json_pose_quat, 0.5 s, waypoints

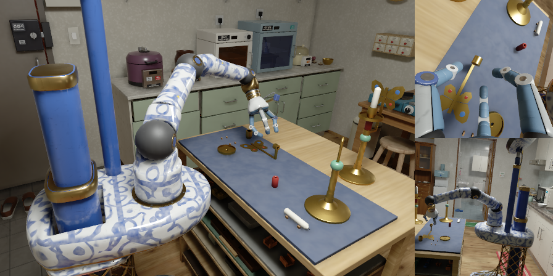R 554 230 903, 12 -61 -79, -98 -20 0, 53, tips 0 -51 147, 23 13 146, -23 13 147. Base. Camera -70 -757 1410, 31 85 -43, 94 -34 2
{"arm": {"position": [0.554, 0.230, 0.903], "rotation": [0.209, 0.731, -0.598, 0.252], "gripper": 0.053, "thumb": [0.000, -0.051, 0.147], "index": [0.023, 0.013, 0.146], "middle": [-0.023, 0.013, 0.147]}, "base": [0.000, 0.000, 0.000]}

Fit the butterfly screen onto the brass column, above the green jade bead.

{"arm": {"gripper": 0.038, "thumb": [0.000, -0.045, 0.147], "index": [0.016, 0.009, 0.148], "middle": [-0.016, 0.010, 0.148]}}
